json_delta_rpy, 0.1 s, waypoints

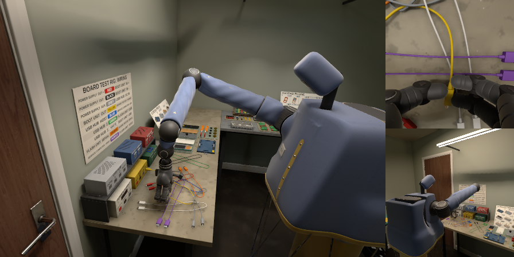R 676 -3 41, 0 0 -100, 19 98 0, 3, tips 0 -14 158, 15 11 159, -15 13 160. Base. Camera 531 771 739, 4 -92 -38, -100 -6 5

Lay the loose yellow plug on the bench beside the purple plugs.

{"arm": {"position": {"x": -30.9, "y": 53.7, "z": -0.8}, "rotation": {"roll": -0.1, "pitch": -0.4, "yaw": 44.8}, "grip": 0.00, "thumb": {"thumb_x": 0.0, "thumb_y": 15.2, "thumb_z": -9.9}, "index": {"index_x": 0.0, "index_y": -12.1, "index_z": -7.0}, "middle": {"middle_x": 0.0, "middle_y": -14.1, "middle_z": -8.0}}}
